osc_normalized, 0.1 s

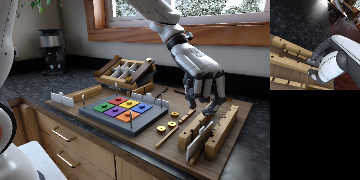R 572 -163 99, 0 -1 -100, -9 -100 1, 30, tips 22 41 176, 33 91 178, 9 92 177, -14 57 93, -30 55 84. Base. Camera 76 -392 334, 65 68 -33, 72 -70 -3

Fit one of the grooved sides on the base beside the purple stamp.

[0.054, -0.108, 0.000, 0.004, -0.004, 0.088, 0.52, 0.005, 0.015, -0.004, 0.000, 0.000, 0.000, 0.000, 0.000, 0.000, 0.000, 0.000, 0.000, 0.000, 0.000, 0.000, 0.000, 0.000, 0.000]
